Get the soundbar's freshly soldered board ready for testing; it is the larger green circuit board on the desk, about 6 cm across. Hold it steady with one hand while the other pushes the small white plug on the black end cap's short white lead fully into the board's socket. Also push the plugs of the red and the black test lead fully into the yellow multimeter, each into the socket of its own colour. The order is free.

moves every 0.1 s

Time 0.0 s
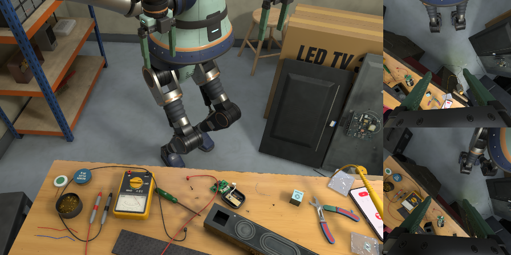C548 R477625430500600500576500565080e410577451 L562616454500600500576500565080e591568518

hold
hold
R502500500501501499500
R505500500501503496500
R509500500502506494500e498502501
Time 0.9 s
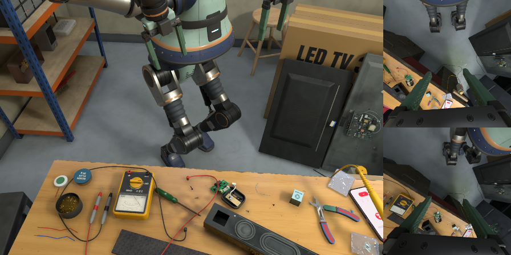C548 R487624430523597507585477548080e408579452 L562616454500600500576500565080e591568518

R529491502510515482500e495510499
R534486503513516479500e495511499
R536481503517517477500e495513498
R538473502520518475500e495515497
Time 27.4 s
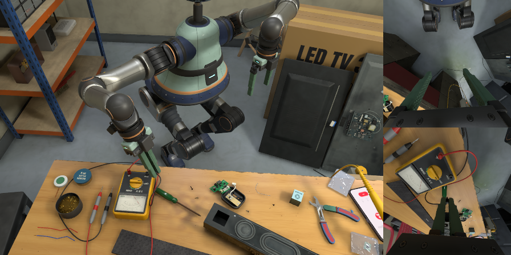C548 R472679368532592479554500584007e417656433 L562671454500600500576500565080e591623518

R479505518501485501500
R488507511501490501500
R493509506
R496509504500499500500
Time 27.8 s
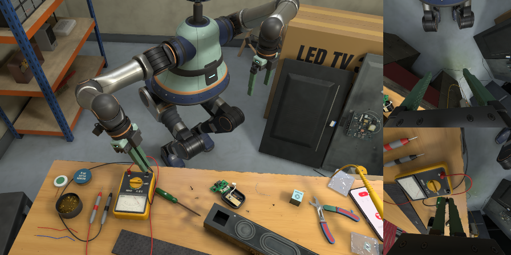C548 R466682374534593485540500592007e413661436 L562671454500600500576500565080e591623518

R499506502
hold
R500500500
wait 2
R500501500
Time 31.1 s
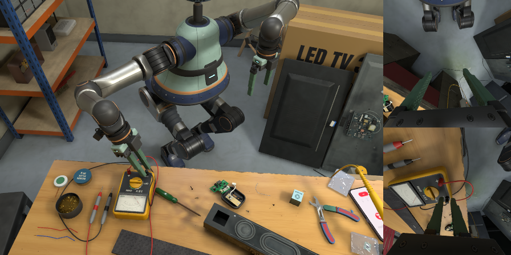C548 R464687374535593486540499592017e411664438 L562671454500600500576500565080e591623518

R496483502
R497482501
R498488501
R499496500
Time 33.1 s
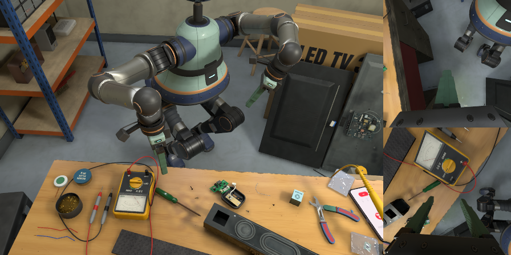C548 R478677375505600495461506592068e430646427 L550677438459591503521507598000e586637506

R512498499498484508500 L491504487503487508500
R512499499499483508500 L492505486503487508500
R512499500499483507500 L493505486503487508500
R512500499498484507500 L491505486503487508500
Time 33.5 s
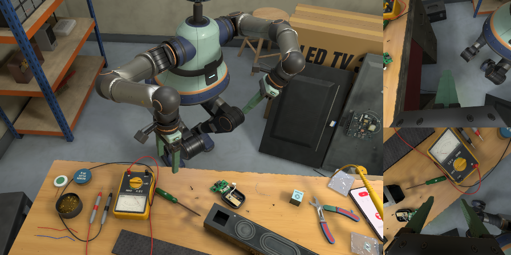C548 R482677375496600494441503581068e436643425 L547679432449586499503503600000e584641503

R513500499497484506500 L492504486502487508500
R513502499497483504500 L492504485499487509500
R513502499497482502500 L492505485497487509500
R514502499496482501500 L493505485495488508500
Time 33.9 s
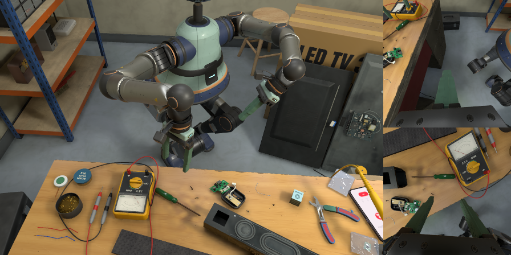C548 R488677374491599487422501563068e440642423 L544681426440579488483502598000e588645503

R515503499496482500500e500498501 L492504484494488508500
R515504499496483500500 L492504484494487509500
R516504499496482500500 L493505484494487509500
R517505499497482501500 L493505484494488508500
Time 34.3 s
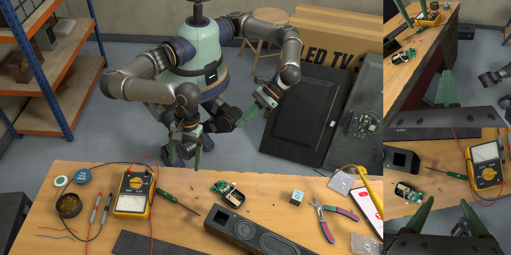C548 R496679374496598479407504535068e440642423 L540683418434567467462508592000e595649507

R518505499497483501500 L493505483494488508500
R518505500496483500500 L493505483494488508500
R518505500496482500500 L493505483494487508500
R518505499496482501500 L493505484494487508500
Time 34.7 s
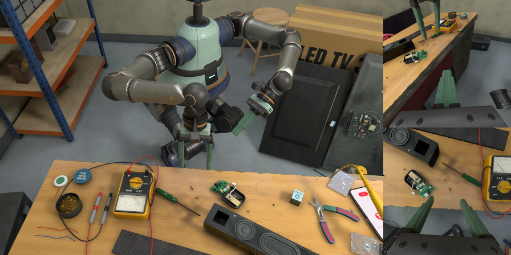C548 R504681374501596473400504509068e442643423 L536686411435556449444510582000e599653509

R520506499496482501500 L494505484494488509500
R521506500496482500500e505500498 L494505483494488509500
R521507500497482500500e504499499 L494505483495488508500
R520507499497482501500 L493504484495487508500
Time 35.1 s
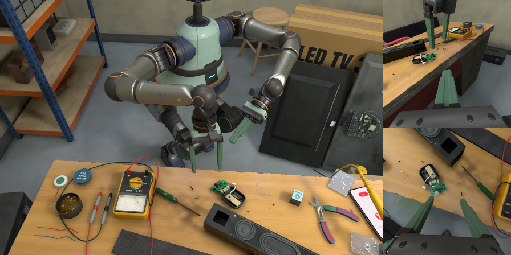C548 R513684373508595469402502481068e444643422 L534688403439543433428508569000e599657508

R516508499496483501500 L493505484494487509500
R513507499496483500500 L494505484494488509500
R510507497496482499500 L495505484494488508500
R507508496496483498500 L495504484495488508500
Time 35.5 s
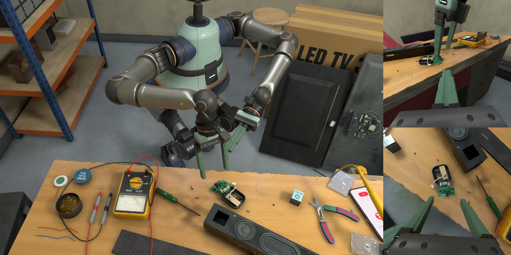C548 R518688372517593466411500455068e445645421 L531690396449529419416503554000e596655506

R504508497497486498500 L496503487496490506500
R503507498498490498500 L498503491497492504500
R502504499499495499500 L499502496498496502500
L500500499
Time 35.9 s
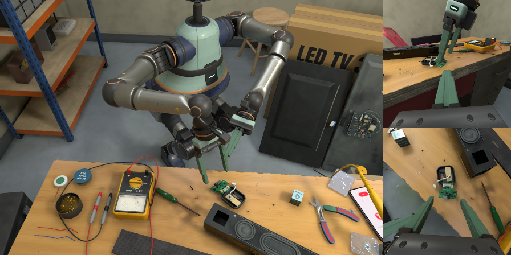C548 R519690372523591466417500445068e442648421 L530691393455523414411500546000e590652502

hold
hold
hold
R501505498
R502510496
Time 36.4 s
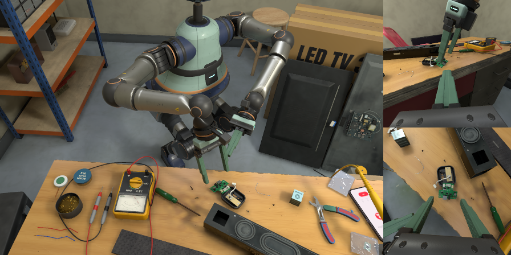C548 R520690371523591466417500445068e442648421 L531691393455523414411500546000e590652503

R503514494499500499500
R503515494
R502513495
R502509496499500500500
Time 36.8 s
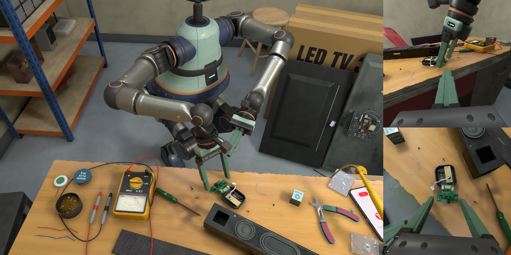C548 R521697369523591465417500445068e443650420 L531691393455523414411500546000e590652503

R501504498e499498501
hold
hold
hold
R500501500
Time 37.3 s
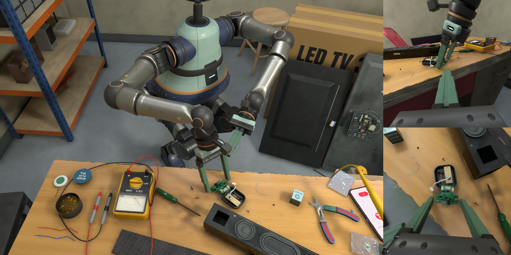C548 R521698368523590464417500445068e443650420 L530691393455523414411500546000e590652503

R500502499
R501503499
R501504499
R500500500
hold
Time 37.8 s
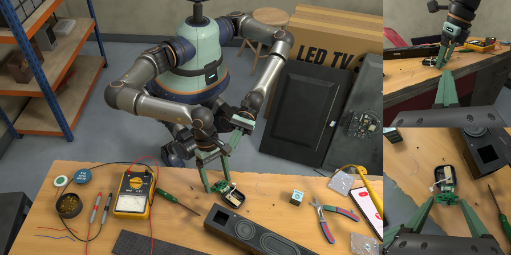C548 R521698368524591465417500445068e443650420 L530691393455523414411500546000e590652503

hold
hold
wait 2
R500500500500500500497
hold
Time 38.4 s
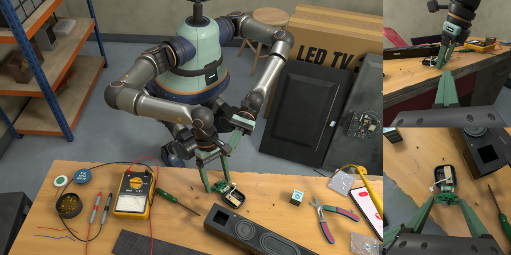C548 R521698368523591465417500445065e443650420 L531691393455523414411500546000e590652503

R500500500500500500497
R500500500500500500497
R500500500500500500497
R500500500500500500497
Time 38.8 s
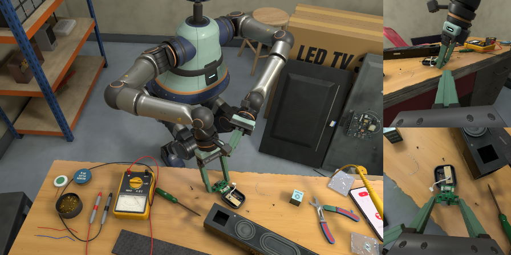C548 R521698368523591465417500445059e443650420 L531691393455523414411500546000e590652503

R500500500500500500497
R500500500500500500497
R500500500500500500497
hold
R500500500500500500497
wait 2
R499497502502500501500
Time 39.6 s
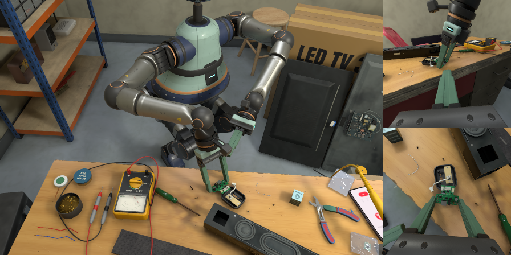C548 R521698368523591465417500445057e443650420 L531691393455523414411500546000e590652503

R497495504503500502500
R497495506506499504500
R496497506509498506500
R496500506509498507500
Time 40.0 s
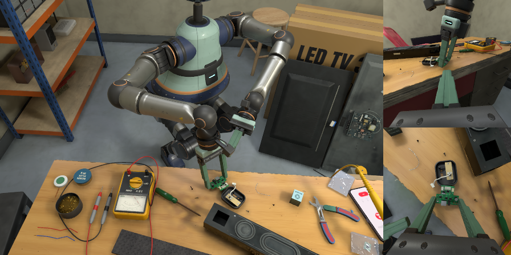C548 R520697371517595475418500443057e446648420 L531691393455523414411500546000e590652503

R496502505509498507500
R498502504510498507500
R498502503510498507500
R498503502509498507500
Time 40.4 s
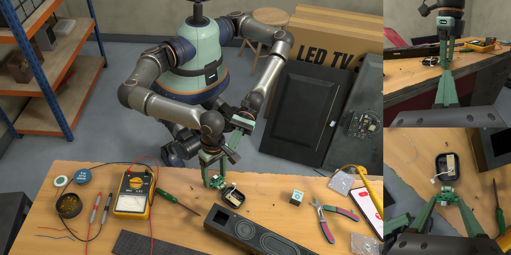C548 R518698372508599490420500441057e454647418 L531691393455523414411500546000e590652503

R498502502508498507500
R499502502507499506500
R499501501505499504500
hold
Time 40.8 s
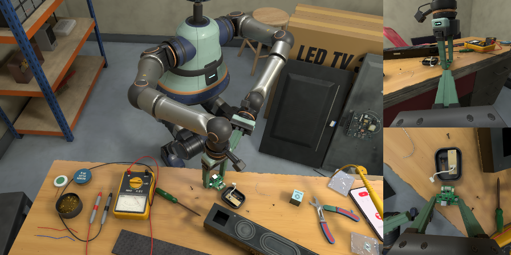C548 R518698373500600500421500439057e462647418 L531691393455523414411500546000e590652503

R500500500501500500500
hold
hold
hold
R500501500
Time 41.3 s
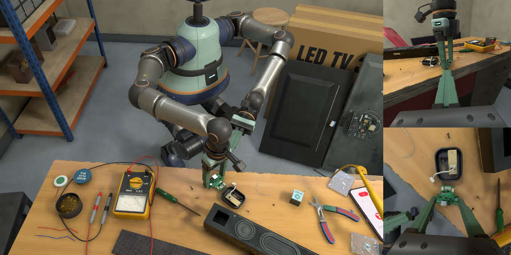C548 R518698373500600500421500439057e463647418 L531691393455523414411500546000e590652503

R500503500
R500504500
R500503500
R500503500
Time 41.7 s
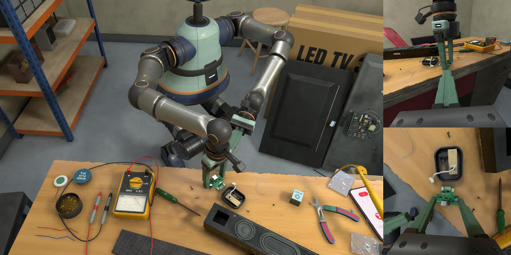C548 R518699373500600500421500439057e462648418 L531691393455523414411500546000e590652503

R500500500
hold
hold
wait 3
R500500500500500500507
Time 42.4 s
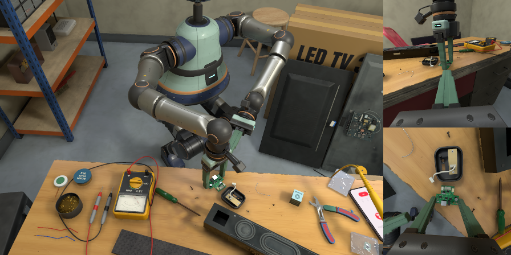C548 R518699373500600500421500439057e462648418 L531691393455523414411500546000e590652503

hold
hold
hold
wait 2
R500493500500501500500
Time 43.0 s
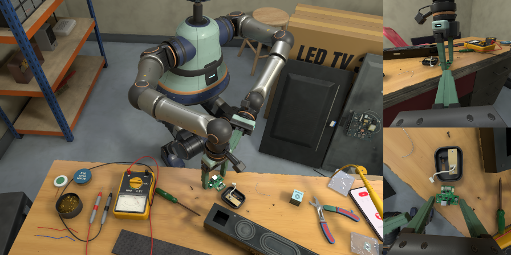C548 R518699373500600500421500439064e462648418 L531691393455523414411500546000e590652503

R501486500500504500500
R506485499500510500500
R510488498500515500500
R511492498500517501500
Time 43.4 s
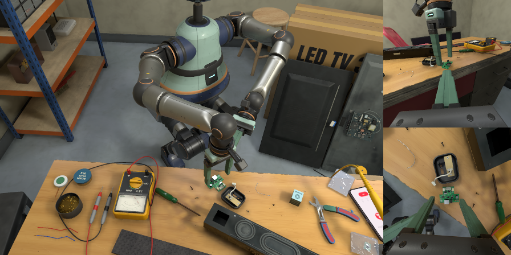C548 R521693373500600500411500454064e466646418 L531691393455523414411500546000e590652503

R511495498500518501500
R511497498500518500500
R511499497500518500500
R511500497499518500500
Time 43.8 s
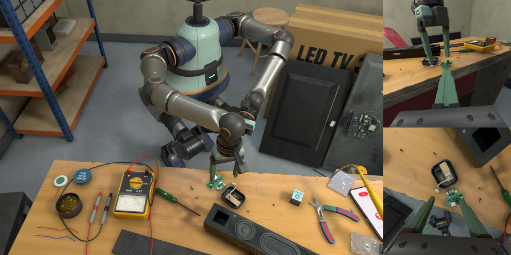C548 R526692372500600500402500480064e473645419 L531691393455523414411500546000e590652503

R511501498499518500500
R511501498500518500500
R511501498500518500500e517498503
R511501498500517500500e516497505
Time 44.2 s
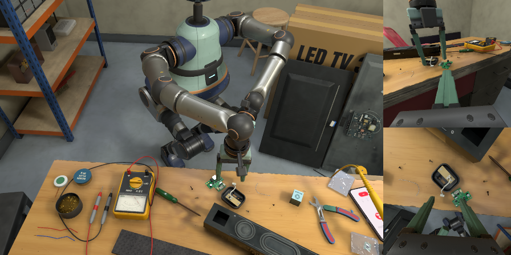C548 R530693371500600500400500508064e480645420 L531691393455523414411500546000e590652503

R510500498500517500500
R509501498500514500500
R506501499500510500500
R503500500
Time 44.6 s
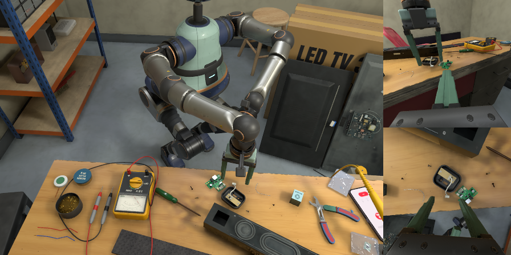C548 R534693370500600501404500526064e486645422 L531691393455523414411500546000e590652503

R501500500
R500500500499500500500
hold
R500500499500500500500
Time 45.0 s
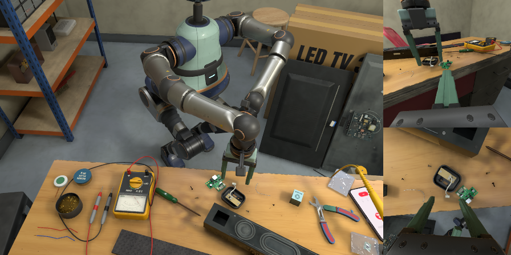C548 R534693370500600500404500527064e486645422 L530691393455523414411500546000e590652503

hold
hold
R500500501500500500497
hold
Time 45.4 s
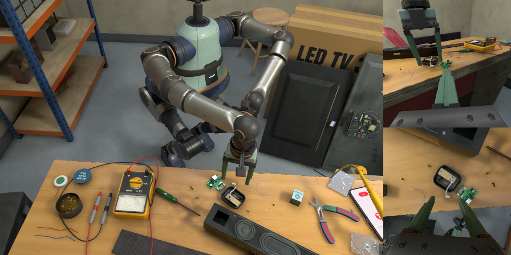C548 R534693370500600500404500527062e486646422 L531691393455523414411500546000e590652503

R500500500500500500497
R500500500500500500497
R500500500500500500497
R500500500500500500497
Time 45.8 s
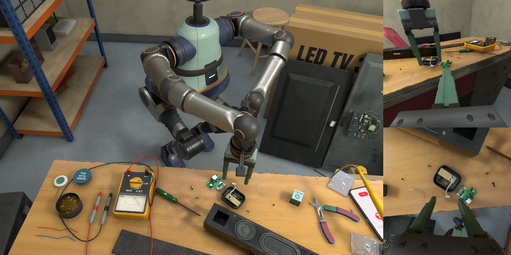C548 R534693370500600500404500527055e486645422 L531691393455523414411500546000e590652503

R500500500500500500497
R500500500500500500497
R500500500500500500497
R500500500500500500497
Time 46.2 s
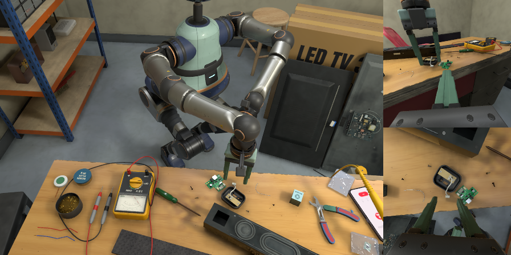C548 R534693370500600500404500527049e486645422 L531691393455523414411500546000e590652503

R500500500500500500497
R500500500500500500497
R500500500500500500497
R500500500500500500497
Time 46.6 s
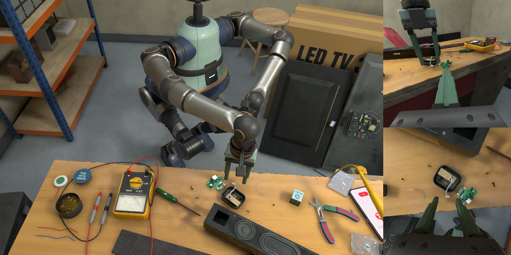C548 R534693370500600500404500527043e486645422 L531691393455523414411500546000e590652503

R500500500500500500497
R500500500500500500497
R500500500500500500497
R500500500500500500497
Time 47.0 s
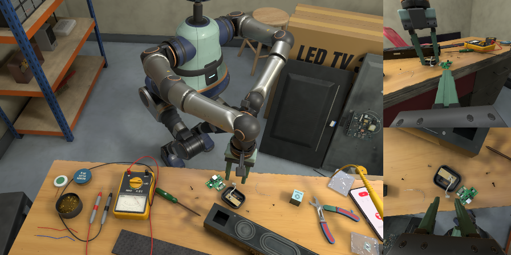C548 R534693370500600500404500527038e486645422 L531691393455523414411500546000e590652503

R500500500500500500497
R500500500500500500497
R500500500500500500497
R500500500500500500497
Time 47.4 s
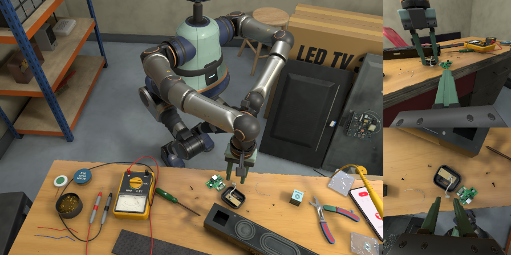C548 R534693370500600500404500527031e486645422 L531691393455523414411500546000e590652503

R500500500500500500497
R500500500500500500497
R500500500500500500497
R500500500500500500497
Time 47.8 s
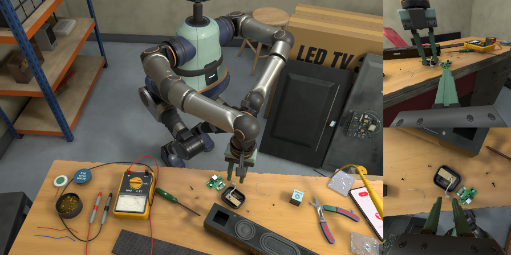C548 R534693370500600500404500527025e486645422 L531691393455523414411500546000e590652503

R500500500500500500496
hold
hold
L497501494
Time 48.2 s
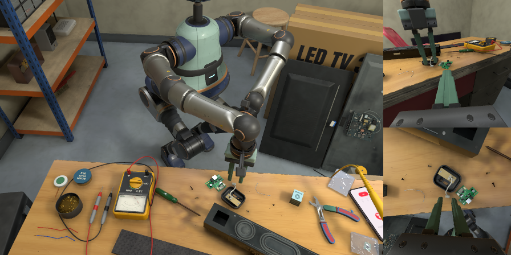C548 R534693370500600500404500527022e486645422 L530691392455523414411500546000e590652503

L494502487
L492503481
L490503478
L490504477
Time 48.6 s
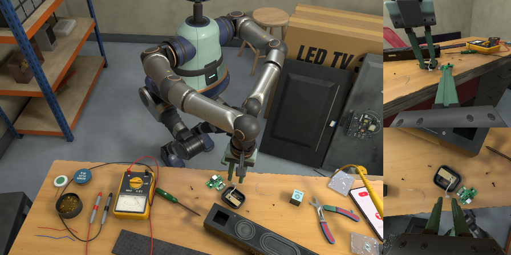C548 R534693370500600500404500527022e486645422 L526692384455523414412500547000e584659498

L490506478
L493507483
L495507489499499500500
L498504495
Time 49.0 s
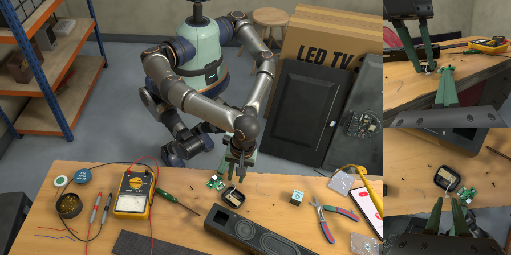C548 R534693370500600500404500527022e486645422 L523695377455523414411500546000e576670495

hold
hold
hold
L500500499
L500502499
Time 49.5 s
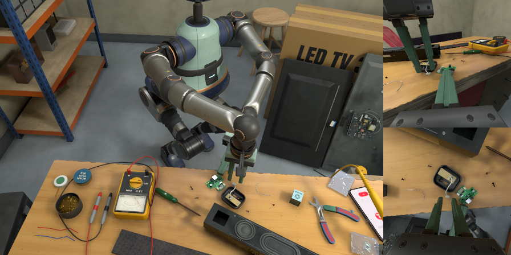C548 R534693370500600500404500527022e486645422 L524695377455522413411500546000e576671495

L500504500
L500504500
L500504500
L500505500
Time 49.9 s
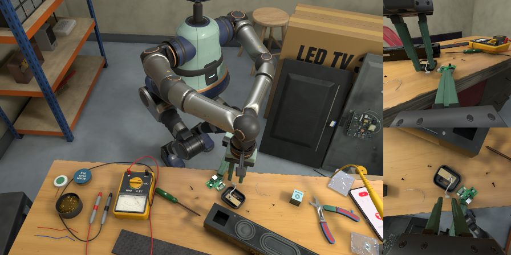C548 R534693370500600500404500527022e486645422 L524697377455522413411500546000e576672495

L500500500
hold
hold
hold
hold
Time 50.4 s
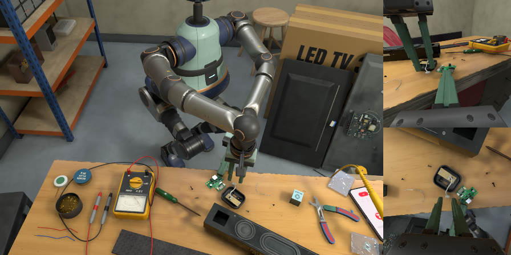C548 R534693370500600500404500527022e486645422 L524697377455522413411500546000e576672495

hold
L500501500
L500502500
L500503500
L500504500
L500505501501500500500
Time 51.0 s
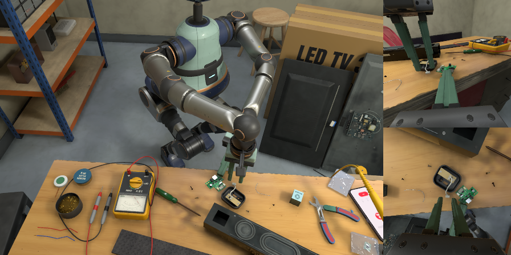C548 R534693370500600500404500527022e486645422 L524697377455522413411500546000e575673495

hold
L500506500
hold
hold
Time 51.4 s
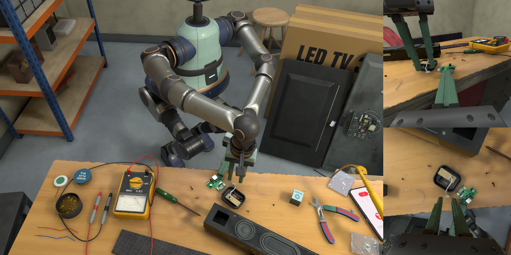C548 R534693370500600500404500527022e486645422 L524697377455521413411500546000e576673495

R500503500500501500500
R500506500500502500500
R500508499500503500500
R499510500500503500500
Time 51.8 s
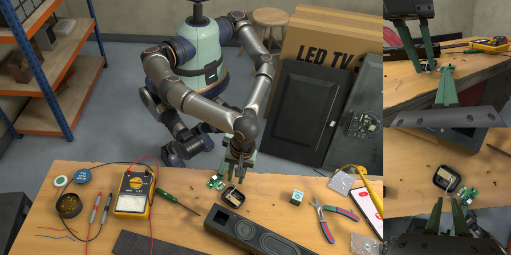C548 R534694370500600500404500529022e485646421 L524697377455521413411500546000e576673495

R499509500
R500506499
R501503499
hold
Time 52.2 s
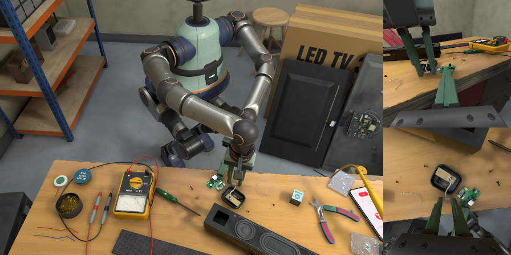C548 R534697370500600500405500531022e484647420 L524697377455521413411500546000e576673495

R500501500
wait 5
R500501499
hold
hold
hold
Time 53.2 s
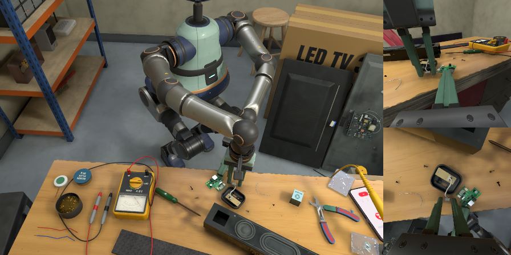C548 R534698370500600500405500531022e484647420 L524697377455521413411500546000e576673495

R500500499501500500496
hold
R500501500500500500496
hold
